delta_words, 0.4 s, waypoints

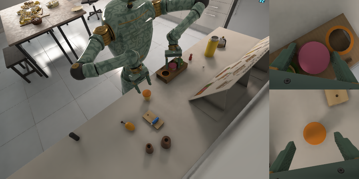R -30 651 523, 25 93 -29, -76 0 -65, 80. L 182 700 731, -4 87 -50, -100 -1 6, 72. Base. Camera 762, -11 78 61, 99 14 0

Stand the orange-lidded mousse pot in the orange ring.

R right 7 down 30 near 9 L up 20 away 9 B500500500
